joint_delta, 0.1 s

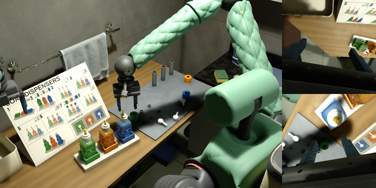R joints 141 13 -123 116 -46 60 101, 568 90 971, -1 0 -100, 43 90 -1, 59. L joints 137 76 -106 105 -71 115 -148, 599 556 1137, 0 0 -100, 0 -100 0, 110. Torso joints 461. Camera -268 643 1776, 64 -48 -59, -61 -80 -1

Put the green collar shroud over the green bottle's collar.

R455540523503441529291500 L500501500501500500500500
